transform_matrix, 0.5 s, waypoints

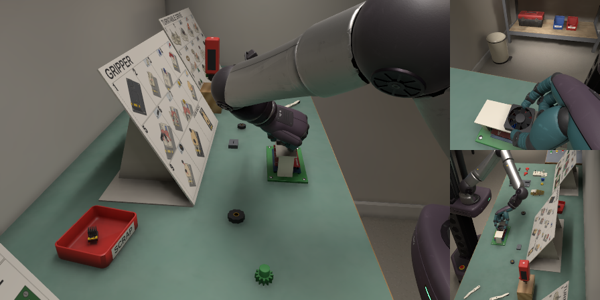R 407 -226 921, 11 -60 -79, -99 -16 -2, 21, tips 15 22 124, 16 71 125, 7 45 63, -10 43 56, -22 41 51. Base. Camera 350 495 1259, 24 -85 -46, -96 -27 1
matrix: 0.117 -0.987 0.109 0.407 -0.782 -0.159 -0.603 -0.226 0.613 -0.015 -0.790 0.921; gripper: 0.021; thumb: 0.015 0.022 0.124; index: 0.016 0.071 0.125; middle: 0.007 0.045 0.063; ring: -0.010 0.043 0.056; little: -0.022 0.041 0.051
base: 0.000 0.000 0.000

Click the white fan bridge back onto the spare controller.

matrix: 0.115 -0.987 0.110 0.406 -0.782 -0.159 -0.603 -0.225 0.613 -0.017 -0.790 0.915; gripper: 0.006; thumb: 0.016 0.037 0.121; index: 0.017 0.056 0.122; ring: -0.011 0.042 0.056; little: -0.021 0.041 0.052
